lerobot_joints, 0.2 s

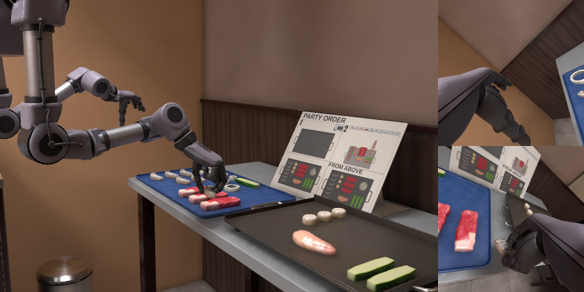R joints -8 0 105 -25 -70 45, 417 -341 940, 0 0 -100, 74 -67 0, 19, tips 15 29 124, 22 63 126, 5 62 126, -12 42 58, -28 40 52. L joints -3 2 125 157 62 -166, 514 237 1088, 39 28 -88, -86 -23 -45, 96, tips 15 12 123, 26 -105 124, 5 -106 125, -16 -106 122, -40 -102 103. Torso joints 622. Base. Camera -312 -1217 1261, 65 74 -17, 75 -66 0
{"right_j1.pos": -8.1, "right_j2.pos": 0.5, "right_j3.pos": 105.3, "right_j4.pos": -24.9, "right_j5.pos": -69.9, "right_j6.pos": 45.1, "right_grip.pos": 19, "right_thumb_x.pos": 15.0, "right_thumb_y.pos": 29.0, "right_thumb_z.pos": 124.2, "right_index_x.pos": 21.9, "right_index_y.pos": 62.9, "right_index_z.pos": 125.5, "right_middle_x.pos": 5.0, "right_middle_y.pos": 62.2, "right_middle_z.pos": 125.5, "right_ring_x.pos": -11.6, "right_ring_y.pos": 41.7, "right_ring_z.pos": 57.5, "right_little_x.pos": -27.6, "right_little_y.pos": 39.8, "right_little_z.pos": 52.0, "left_j1.pos": -3.1, "left_j2.pos": 1.9, "left_j3.pos": 125.0, "left_j4.pos": 156.8, "left_j5.pos": 61.9, "left_j6.pos": -165.9, "left_grip.pos": 100, "left_thumb_x.pos": 15.0, "left_thumb_y.pos": 12.0, "left_thumb_z.pos": 123.1, "left_index_x.pos": 25.9, "left_index_y.pos": -105.4, "left_index_z.pos": 124.4, "left_middle_x.pos": 5.0, "left_middle_y.pos": -106.2, "left_middle_z.pos": 125.3, "left_ring_x.pos": -16.1, "left_ring_y.pos": -106.3, "left_ring_z.pos": 121.7, "left_little_x.pos": -39.7, "left_little_y.pos": -102.0, "left_little_z.pos": 103.2, "t1.pos": 621.9, "forward.pos": 0.0, "left.pos": 0.0, "turn_left.pos": 0.0}

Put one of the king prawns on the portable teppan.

{"right_j1.pos": -8.7, "right_j2.pos": 5.2, "right_j3.pos": 107.1, "right_j4.pos": -18.9, "right_j5.pos": -69.8, "right_j6.pos": 42.1, "right_grip.pos": 4, "right_thumb_x.pos": 15.8, "right_thumb_y.pos": 36.2, "right_thumb_z.pos": 122.5, "right_index_x.pos": 21.9, "right_index_y.pos": 58.5, "right_index_z.pos": 124.4, "right_middle_x.pos": 5.0, "right_middle_y.pos": 58.6, "right_middle_z.pos": 124.4, "right_ring_x.pos": -11.4, "right_ring_y.pos": 40.9, "right_ring_z.pos": 58.2, "right_little_x.pos": -27.2, "right_little_y.pos": 39.1, "right_little_z.pos": 52.5, "left_j1.pos": -3.1, "left_j2.pos": 1.8, "left_j3.pos": 125.0, "left_j4.pos": 156.8, "left_j5.pos": 61.9, "left_j6.pos": -166.0, "left_grip.pos": 100, "left_thumb_x.pos": 15.0, "left_thumb_y.pos": 11.9, "left_thumb_z.pos": 123.1, "left_index_x.pos": 25.9, "left_index_y.pos": -105.4, "left_index_z.pos": 124.4, "left_middle_x.pos": 5.0, "left_middle_y.pos": -106.2, "left_middle_z.pos": 125.3, "left_ring_x.pos": -16.1, "left_ring_y.pos": -106.3, "left_ring_z.pos": 121.7, "left_little_x.pos": -39.7, "left_little_y.pos": -102.0, "left_little_z.pos": 103.2, "t1.pos": 621.9, "forward.pos": -0.1, "left.pos": -0.1, "turn_left.pos": 0.0}
